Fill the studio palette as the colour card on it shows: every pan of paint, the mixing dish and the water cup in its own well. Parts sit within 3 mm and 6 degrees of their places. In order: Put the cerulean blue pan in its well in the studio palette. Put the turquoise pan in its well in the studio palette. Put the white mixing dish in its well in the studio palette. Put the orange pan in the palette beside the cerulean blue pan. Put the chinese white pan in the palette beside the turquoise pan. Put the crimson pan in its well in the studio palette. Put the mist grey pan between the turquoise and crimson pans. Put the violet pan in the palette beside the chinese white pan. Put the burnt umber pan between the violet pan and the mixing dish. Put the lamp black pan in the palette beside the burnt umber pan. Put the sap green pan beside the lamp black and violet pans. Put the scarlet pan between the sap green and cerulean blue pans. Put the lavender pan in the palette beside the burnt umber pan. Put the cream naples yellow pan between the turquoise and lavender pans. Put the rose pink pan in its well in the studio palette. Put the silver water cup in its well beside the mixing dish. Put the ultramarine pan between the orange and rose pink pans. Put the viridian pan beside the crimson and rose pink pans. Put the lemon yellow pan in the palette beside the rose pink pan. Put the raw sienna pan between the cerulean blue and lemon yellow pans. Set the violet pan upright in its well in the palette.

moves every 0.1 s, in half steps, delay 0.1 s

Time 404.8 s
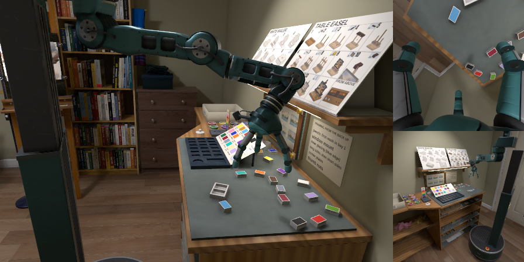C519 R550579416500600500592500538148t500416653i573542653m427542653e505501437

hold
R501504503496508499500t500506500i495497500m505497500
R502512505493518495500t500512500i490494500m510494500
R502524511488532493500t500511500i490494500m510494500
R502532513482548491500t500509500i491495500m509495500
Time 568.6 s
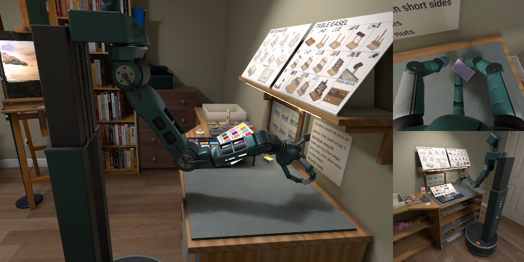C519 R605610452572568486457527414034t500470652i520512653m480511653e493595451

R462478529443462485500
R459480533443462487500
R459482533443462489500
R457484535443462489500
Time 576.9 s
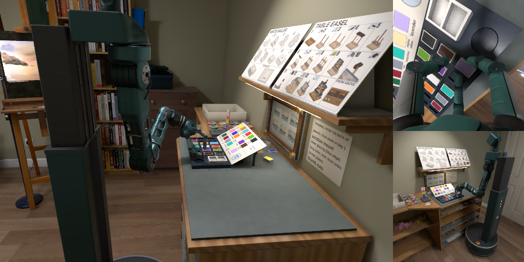C519 R506620528544590505411544492039t500470652i523513653m477513652e450608468

R508476503540530501500
R510474503546534504500m499500500
R514474505550538506500
R517474507554540508500
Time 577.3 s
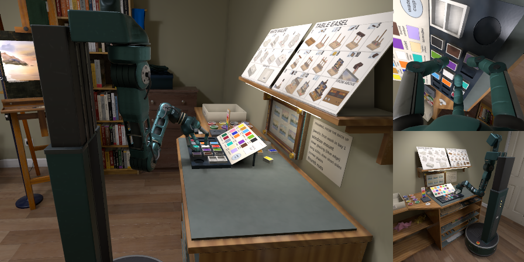C519 R507614529545587521411541522039t500470652i523513653m477513652e450608469

R519474510556540508500
R521476510556538508500
R523478510555538510500
R525480510557538513500
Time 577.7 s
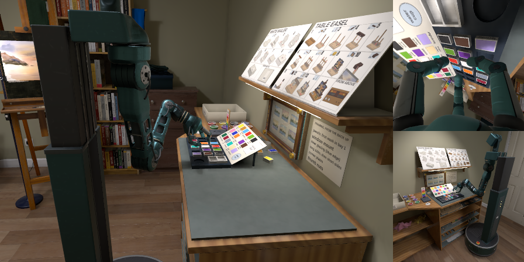C519 R512608532549577541422518560039t500470652i523513653m476514652e452607470

R527480512557538515500
R527482512557538517500
R529482512555538518500
R531484513555536518500
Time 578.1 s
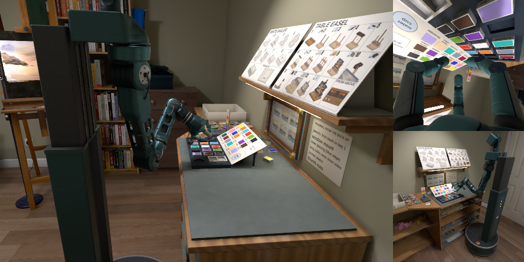C519 R517604535556561556443480579039t500470652i523513653m476514652e454607471

R533484513557536521500
R533486511556536523500
R533486513554536524500
R533488513552536524500
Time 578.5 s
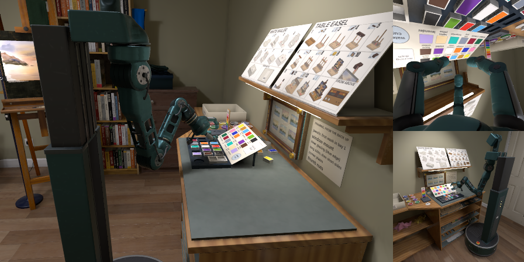C519 R525600538564545562471440574040t500470652i523514653m476514652e457606472

R535490513552534526500
R533490511550532528500
R522494506531520519500
hold
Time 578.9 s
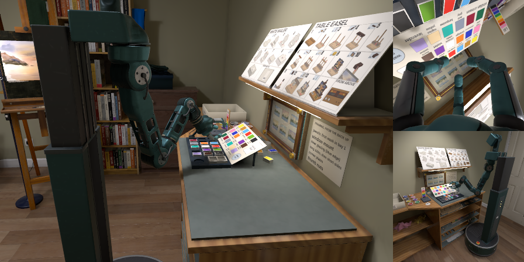C519 R532597540572535560502413548040t500470652i523514653m476514652e461605475

hold
R500498500500500500500
hold
R502500500504502502500
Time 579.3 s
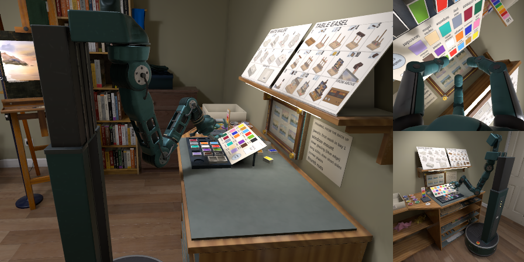C519 R533597540573534559506411544040t500470652i523514653m476514652e462605475

R516498505519514514500
R529494510538528527500
R535492511545534536500
R537494511547536538500
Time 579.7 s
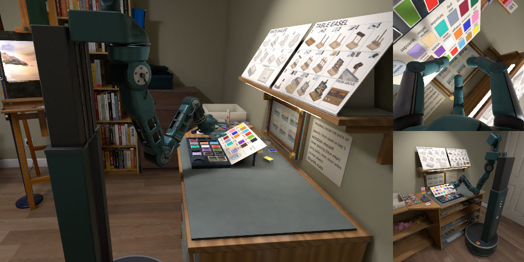C519 R537596542576533556519406529040t500470652i523514653m476514652e465604476

R537496511545536540500
R535496513543536540500
R535496513543536540500
R535496513543536542500
